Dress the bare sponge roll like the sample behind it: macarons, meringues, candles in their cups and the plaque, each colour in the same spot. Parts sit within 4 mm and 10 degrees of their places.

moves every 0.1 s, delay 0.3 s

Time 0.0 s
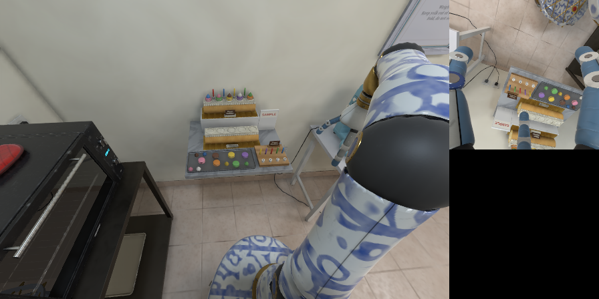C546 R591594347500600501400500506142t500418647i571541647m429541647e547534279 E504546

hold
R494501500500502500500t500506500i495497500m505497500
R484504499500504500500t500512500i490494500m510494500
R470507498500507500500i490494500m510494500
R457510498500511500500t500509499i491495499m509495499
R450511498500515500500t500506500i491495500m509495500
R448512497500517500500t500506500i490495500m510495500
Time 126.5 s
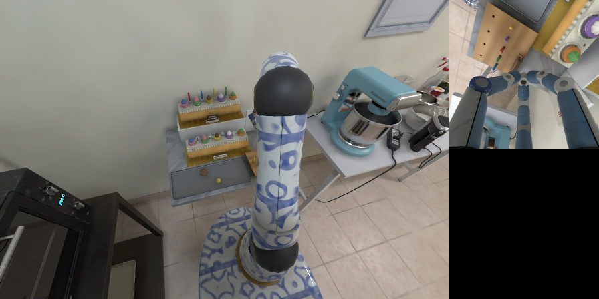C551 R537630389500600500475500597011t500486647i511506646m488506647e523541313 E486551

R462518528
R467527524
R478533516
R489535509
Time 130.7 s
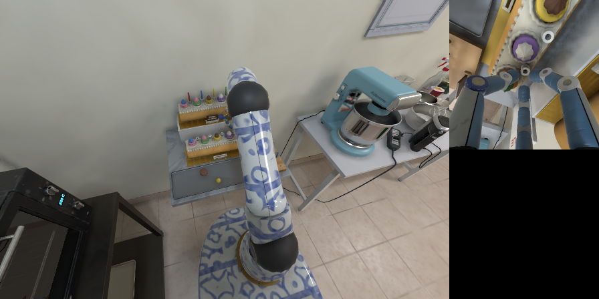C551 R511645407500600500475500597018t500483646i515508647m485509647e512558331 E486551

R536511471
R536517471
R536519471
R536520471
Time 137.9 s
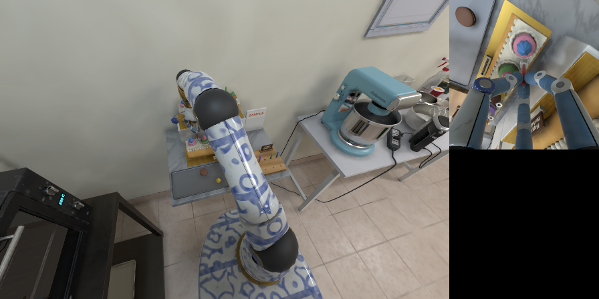C551 R464641395500600500474500597003t500490646i508505647m492505647e494557323 E486551

hold
hold
R500500500t500503498i496497498m504498498
R500501500t500501500i499500500m501500500
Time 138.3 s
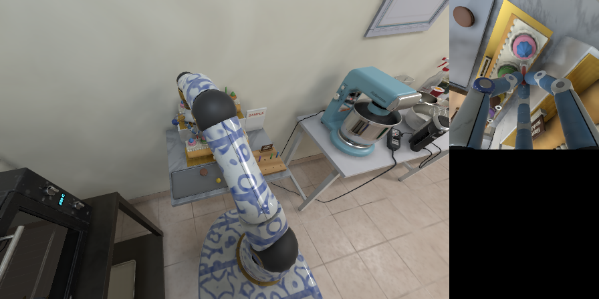C551 R464643395500600500474500597003t500490646i508505647m492505647e493558323 E486551

Rt500499500i501500500m499500500
Rt500498500i501501500m499501500
Rt500498500i502501500m498501500
Rt500497500i502502500m498501500
Rt500495500i505503500m495503500
Rt500496500
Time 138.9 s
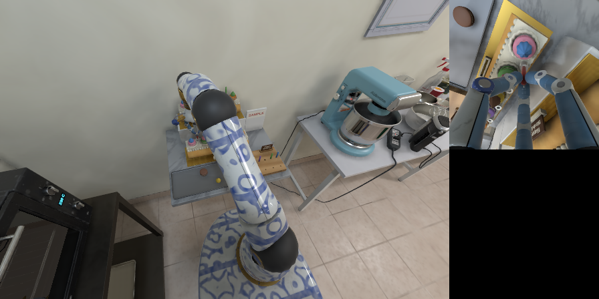C551 R464643395500600500474500597006t500488647i510505647m490505647e493558323 E486551

hold
R500498500
R500490500
R501480500
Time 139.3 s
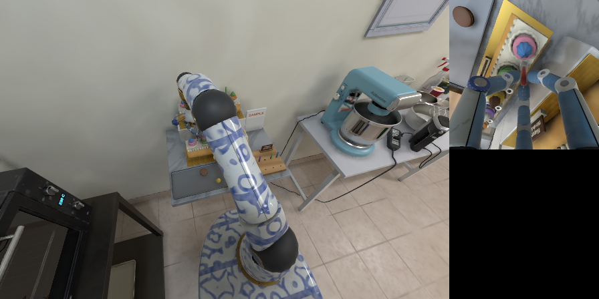C551 R464643395500600500474500597015t500484647i513508647m487507647e493558323 E486551

R508472498
R518468497
R533476495
R545488493
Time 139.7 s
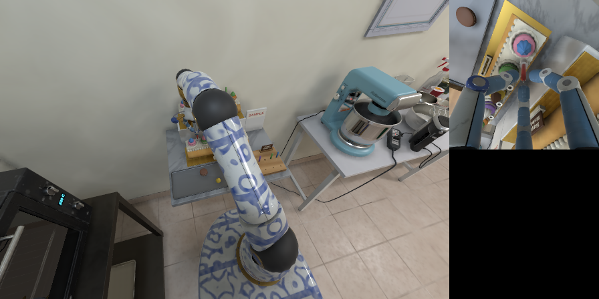C551 R464639395500600500474500597018t500483647i515508647m485508647e494557322 E486551

R550500492
R550507492
R550512493
R549514493
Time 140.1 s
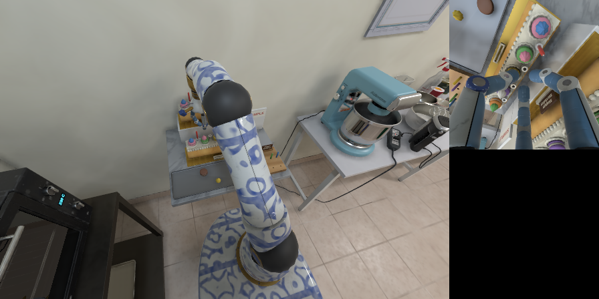C551 R477629393500600500474499597018t500483647i515508647m485508647e501549317 E486551

R549516492
R549517492
R548517493
R548517493
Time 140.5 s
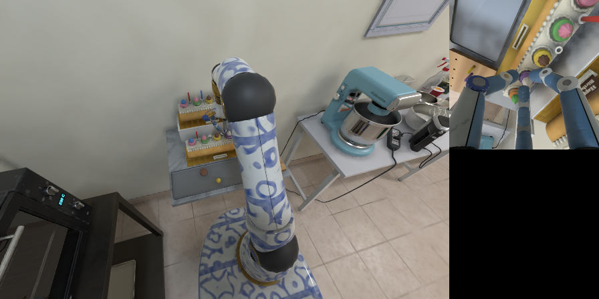C551 R501635389499600500474500597018t500483647i515508647m485508647e512543314 E486551

R549518492
R548518492
R548518492
R549517492
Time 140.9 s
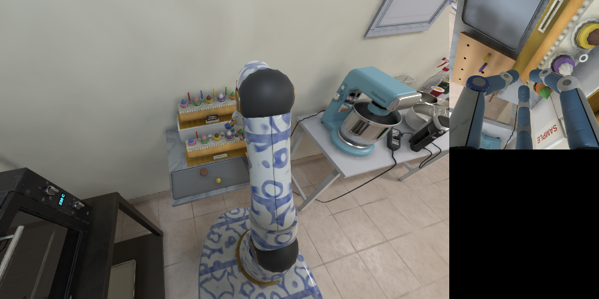C551 R523643386500600500474500597018t500483647i515508647m485508647e519543315 E486551

R549516492
R549516492
R544513493
R538509494
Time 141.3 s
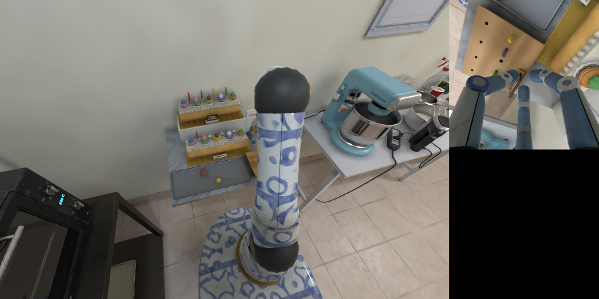C551 R541650383500600500474500597018t500483647i515508647m485508647e525544317 E486551

R528505496
R518502497e504504504
R508501499
R502500500
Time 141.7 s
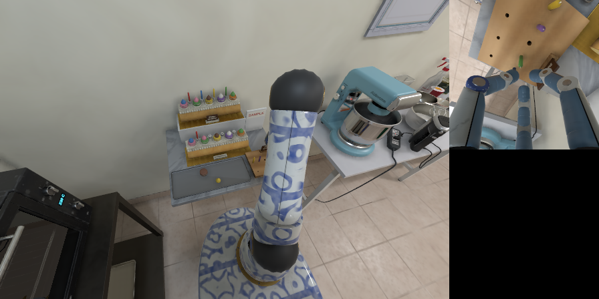C551 R560655381500600500474500597018t500483647i515508647m485508647e533546320 E486551

hold
hold
R500505500
R500510500
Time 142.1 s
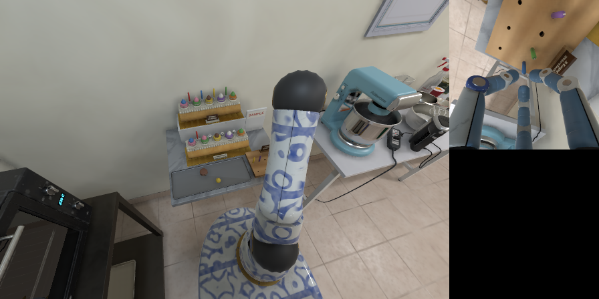C551 R565656380500600500474500597018t500483647i515508647m485508647e534547321 E486551

R500514500
R500515501
R500512500
R500508500
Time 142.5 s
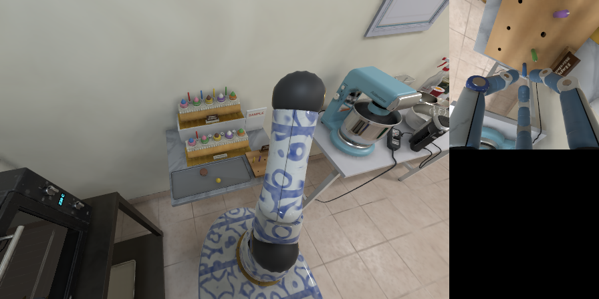C551 R565659380500600500474500597018t500483647i515508647m485508647e534548322 E486551

hold
hold
hold
Rt500505500i495497500m505497500
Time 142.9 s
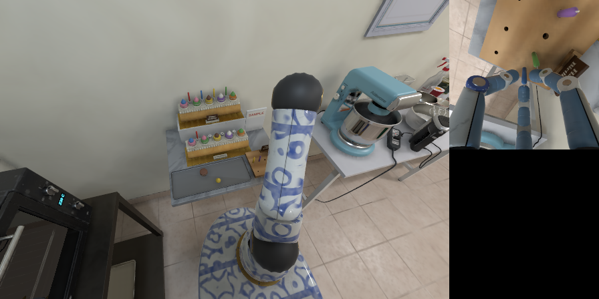C551 R565663380500600500474500597018t500483647i515508647m485508647e535550325 E486551

hold
Rt500505500i495497500m505497500
Rt500505500i495497500m506497500
Rt500505500i495497500m505497500
Rt500505500i497498500m503498500
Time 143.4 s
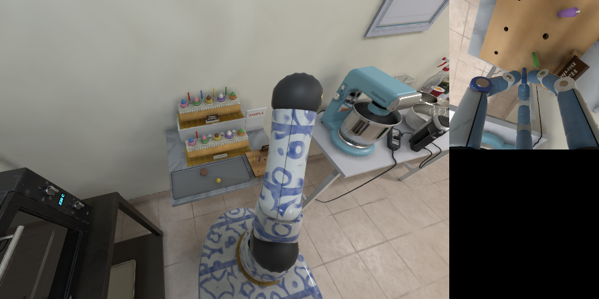C551 R565663380500600500474500597010t500487647i511506647m488506647e535550325 E486551

Rt500503498i495497497m505497497
Rt500505496i491495494m509495494
hold
Ri492496495m508496495
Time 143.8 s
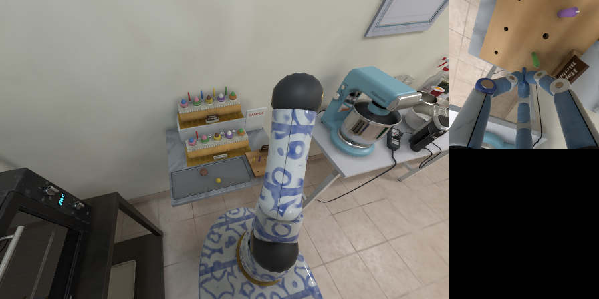C551 R565663380500600500474500597005t500490648i509505648m491505648e535550325 E486551

hold
hold
R500490500
R499478500
R495464501
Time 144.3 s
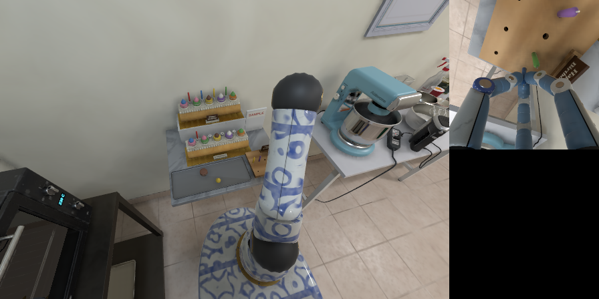C551 R565663380500600500474500597003t500490646i508505647m492504647e535550325 E486551

R488455503499500500500
R478454506
R468458508
R460465510
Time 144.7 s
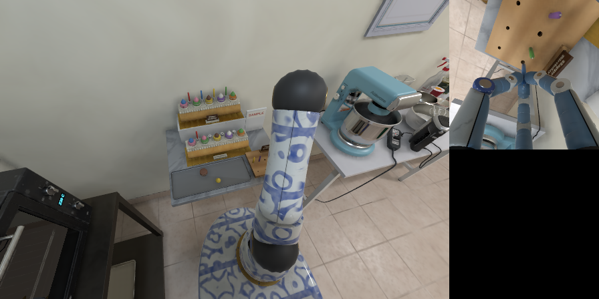C551 R564652380500600501474500597003t500490646i508505647m492504647e534546320 E486551

R455471511
R450476512
R449481512
R448486512
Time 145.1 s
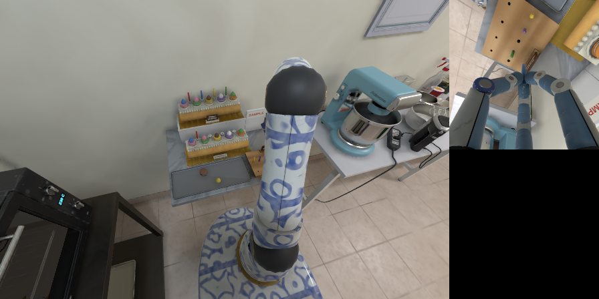C551 R549635384501600500474500597003t500490646i508505647m492504647e528541313 E486551

R446490512
R445493513
R446496513
R447499512
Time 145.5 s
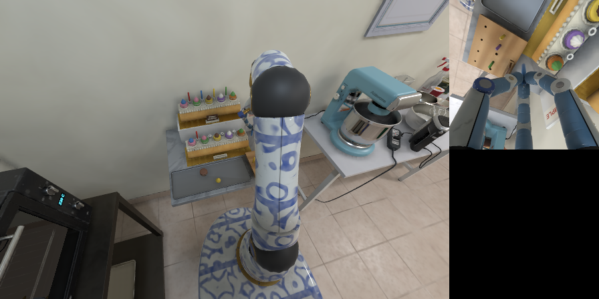C551 R526627389501600500474501597003t500490646i508505647m492504647e521541312 E486551

R447502512
R446506513
R448511512
R457519510
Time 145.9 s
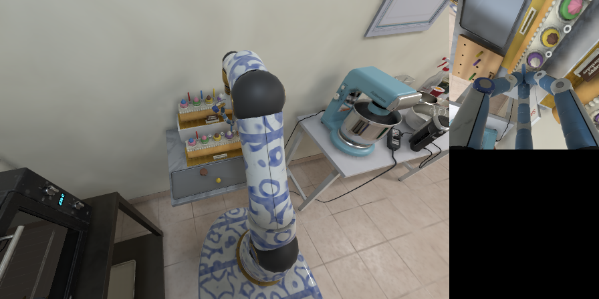C551 R503626394501600499474501597003t500490646i508505647m492504647e513544316 E486551

R468524507
R483523504
R494518501
R500509500
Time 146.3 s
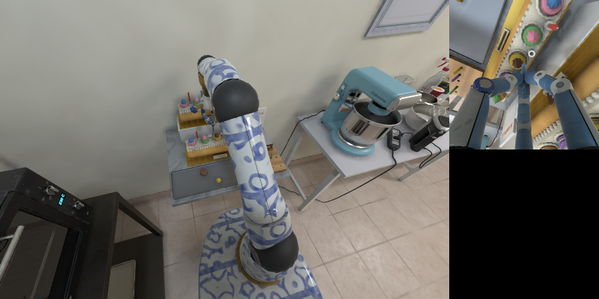C551 R483632399501600499474501597003t500490646i508505647m492504647e504552322 E486551

R501503500501500500500
R501500500
hold
hold
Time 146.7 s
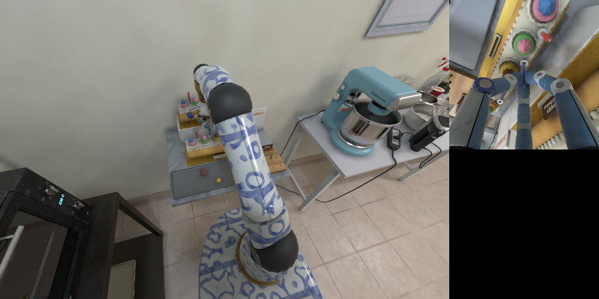C551 R479638399500600499474501597003t500490646i508505647m492504647e501555325 E486551

hold
R500501500
R500503500
R499504500
R500505500
R500506500
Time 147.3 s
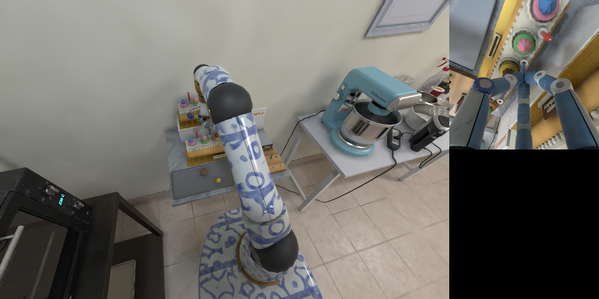C551 R480639399500600500474500597003t500490646i508505647m492504647e501555324 E486551

R500506500
R500506500
R500504500
R500502500
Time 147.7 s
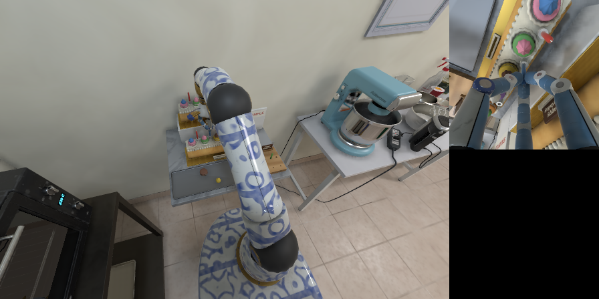C551 R479641399500600500474500597003t500490646i508505647m492504647e501556325 E486551

hold
hold
hold
Rt500503499i496498498m504497498
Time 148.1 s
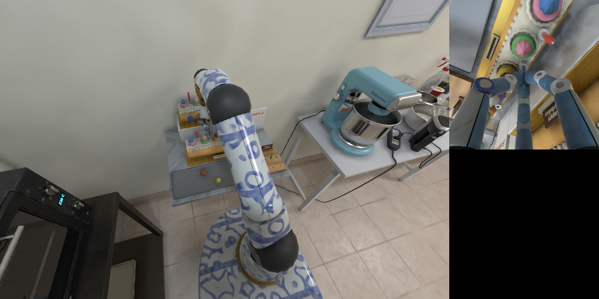C551 R479643399500600500474500597003t500490646i508505647m492504647e501556325 E486551

R500501500t500501500i499500500m501500500
Rt500499500i501500500m499500500
Rt500498500i501501500m499501500
Rt500497499i502501499m498501499
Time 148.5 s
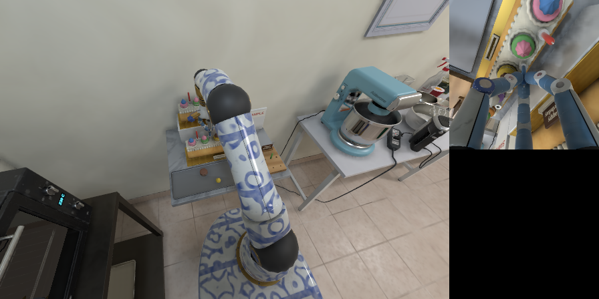C551 R479643399500600500474500597004t500490646i509505647m491504647e501556325 E486551

Rt500497500i502502500m498502500
Rt500495500i505503500m495503500
Rt500497500
R501498500t500498500
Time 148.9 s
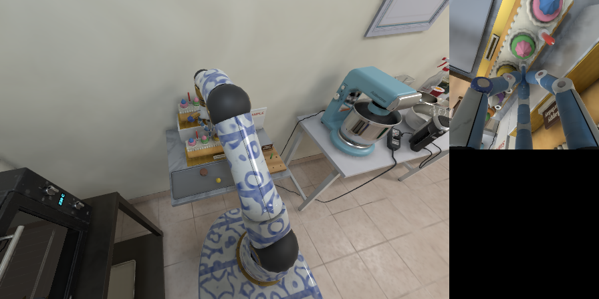C551 R479643399500600500474500597008t500487646i510506647m490505647e501556325 E486551

R501490500
R501480499
R508474496
R517475491
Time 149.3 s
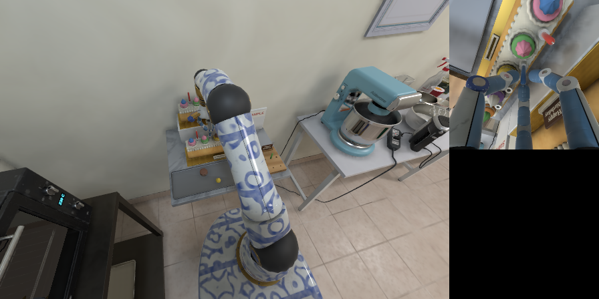C551 R479642399500600500474500597017t500484646i515508647m485508647e501556325 E486551

R531489485
R541504479
R545516477e515483484
R546522476
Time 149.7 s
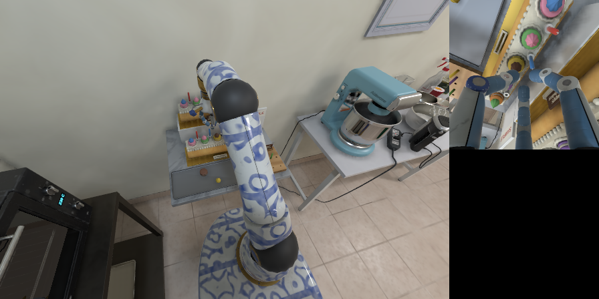C551 R485633397500600500474500597018t500483646i515508647m485508647e504552322 E486551

R544525477
R544525477
R544525477
R544525477
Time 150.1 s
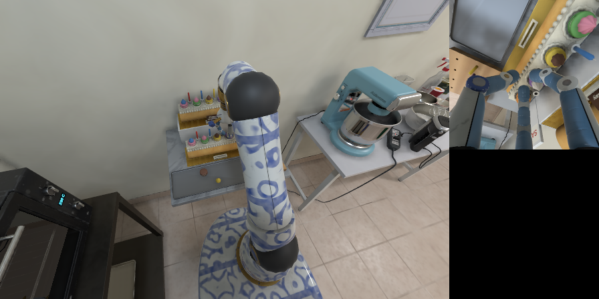C551 R504641387500600500474500597018t500483646i515508647m485508647e511544315 E486551

R541522479
R537518481
R529512485
R519506490499500500500
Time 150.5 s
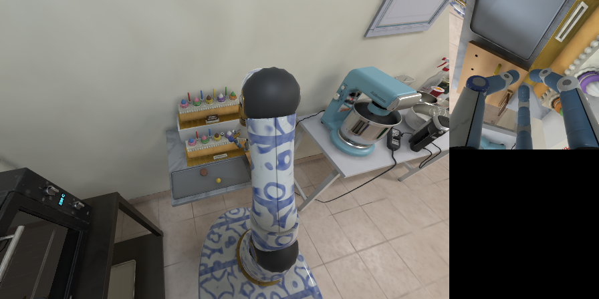C551 R523652377500600500474500597018t500483646i515508647m485508647e518541312 E486551

R509502495
hold
R500500500
hold
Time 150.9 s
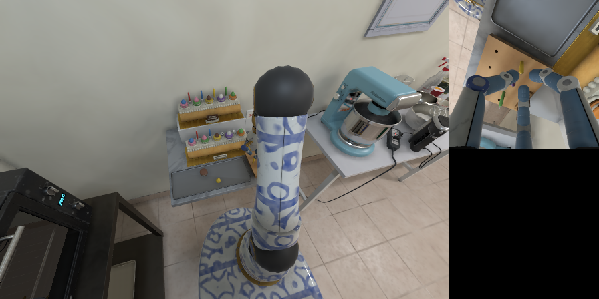C551 R534656372500600500474500597018t500483646i515508647m485508647e523541312 E486551

hold
R500504499
R500509498
R500513499
R500515499
R500513499
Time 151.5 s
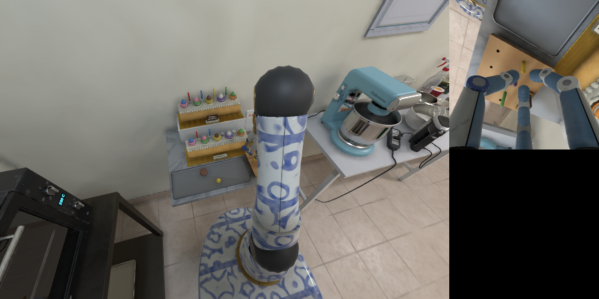C551 R534657372500600500474500597018t500483646i515508647m485508647e523541312 E486551

R500508500
R500503500
R500501500
hold
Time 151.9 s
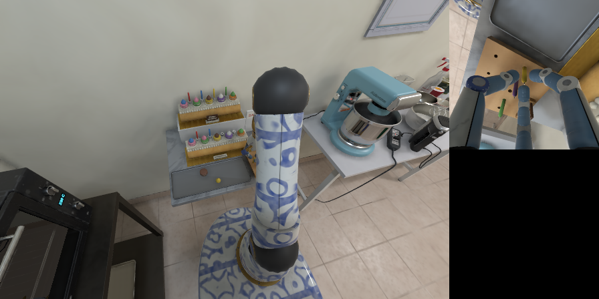C551 R534663371500600499474501597018t500483646i515508647m485508647e523543316 E486551

hold
Rt500502500i497499499m503499499
Rt500505500i495497499m505497499
Ri495497500
Rt500505500i496498500m504498500
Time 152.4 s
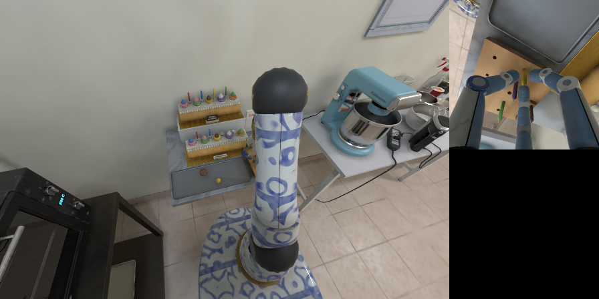C551 R534664371500600500474500597018t500483646i515508647m485508647e523543316 E486551

Rt500505500i496498500m504498500
Ri495497500m504498500
Rt500501500i499499500m501500500
Rt500503498i495497497m505497497
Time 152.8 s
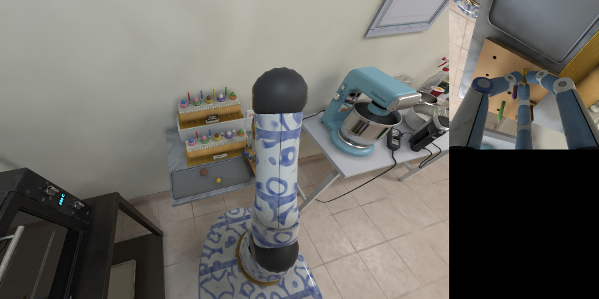C551 R534664371500600500474500597007t500489646i510506647m490506646e523543316 E486551

Rt500505497i493496495m507496495
hold
hold
hold
R500490500m506497497
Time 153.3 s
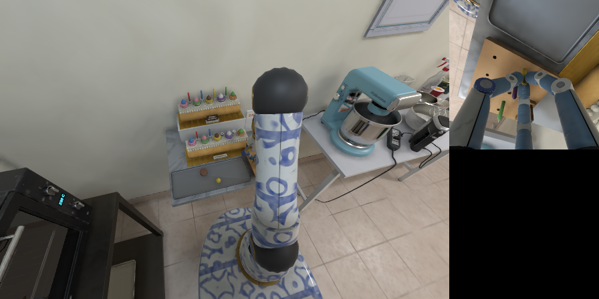C551 R534664371500600500474500597004t500490647i509505647m491505646e523543316 E486551

R499478501
R496465503
R492457507
R484455514
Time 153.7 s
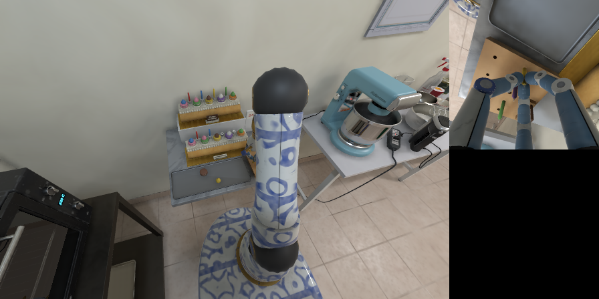C551 R534662371500600500474500597004t500490646i509505646m491505646e523543315 E486551

R476458521
R468465527500500500500
R463472530
R461480533
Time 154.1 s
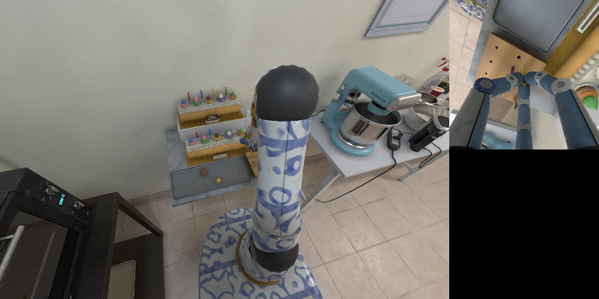C551 R530645375500600500474500597004t500490646i509505646m491505646e522538308 E486551

R459486535
R457494535
R458501534
R466509529
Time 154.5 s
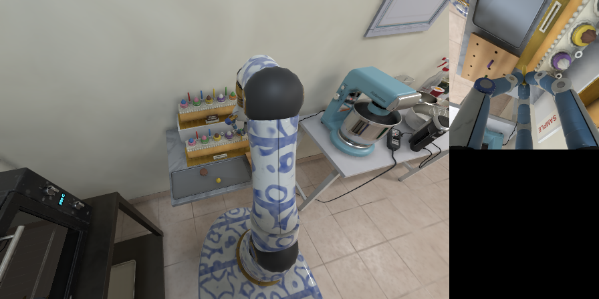C551 R516632387500600500474500597004t500490646i509505646m491505646e517541311 E486551

R475517521
R486519511
R495517504
R500510500
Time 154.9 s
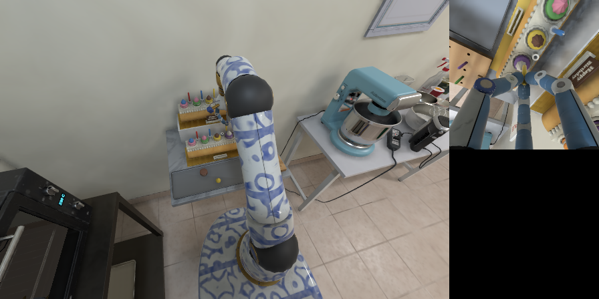C551 R499632401500600499474501597004t500490646i509505646m491505646e510551323 E486551

hold
hold
hold
hold
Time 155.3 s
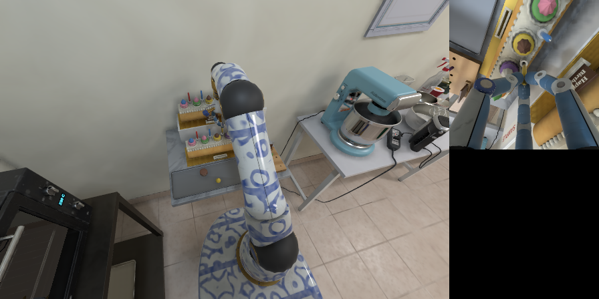C551 R495639404500600500474500597004t500490646i509505646m491505646e508555327 E486551

R500501499
R500503498
R500504498
R500505499
R500506500
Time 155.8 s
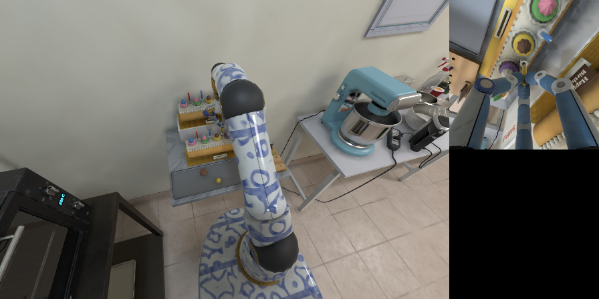C551 R495639403500600500474500597004t500490646i509505646m491505646e508555327 E486551

R500506500
R501505500
R501504500
hold
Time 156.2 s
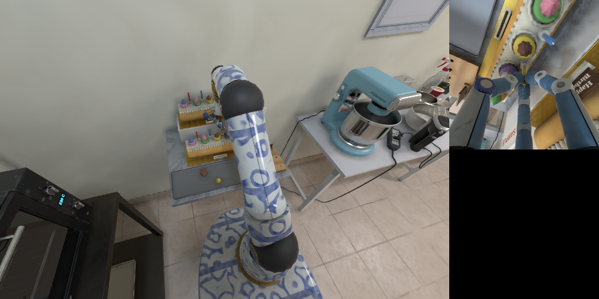C551 R495642403500600500474500597004t500490646i509505646m491505646e508555327 E486551

R500501500
hold
hold
Rt500503498i496498498m503498498
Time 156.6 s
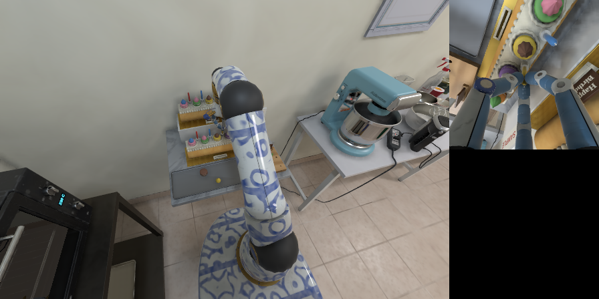C551 R495643403500600500474500597004t500491646i509505646m491505646e508555327 E486551

R500501500t500501500i499500500m501500500
Rt500499500i501500500m499500500
Rt500498500i502501500m499501500
Rt500497500m498501500
Rt500497500i502501500m498502500
Rt500495500i504502500m496503500
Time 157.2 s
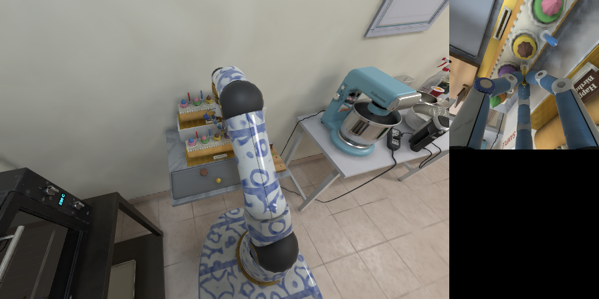C551 R495643403500600500474500597006t500490647i510506647m490506646e508555327 E486551

Ri504502500m497502500
R500499500t500497500i503502500m497501500
R500491500
R501482499
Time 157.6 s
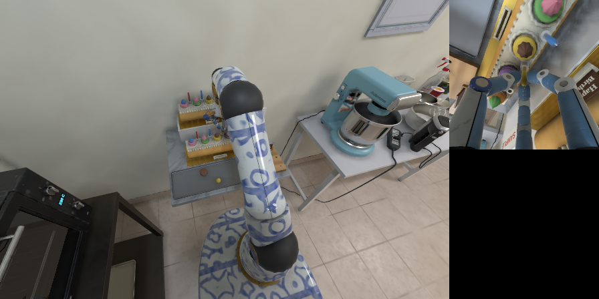C551 R495643403500600500474500597014t500485646i513507647m487508646e508555327 E486551

R507475497
R515474494e504489489
R528485489
R538499483
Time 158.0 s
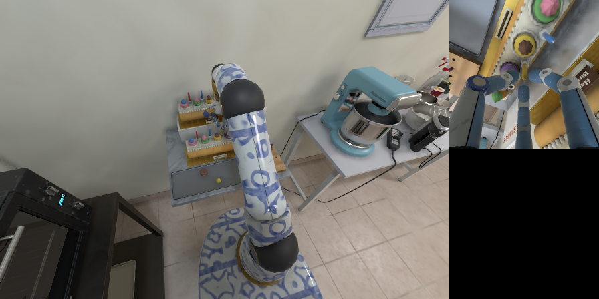C551 R496637402500600500474500597017t500483647i514508647m485508646e509553325 E486551

R544510481
R545516481
R545520481
R544522482
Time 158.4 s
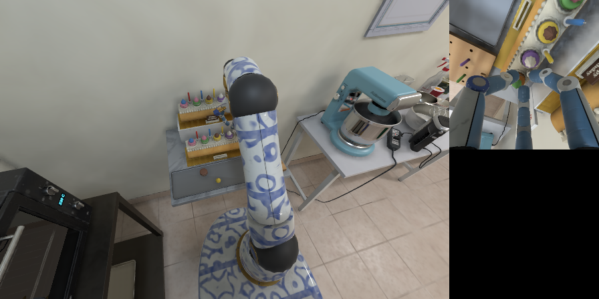C551 R509634397500600500474500597017t500483647i515508647m485508646e512548321 E486551

R544523482
R544523481
R544522481
R543520482
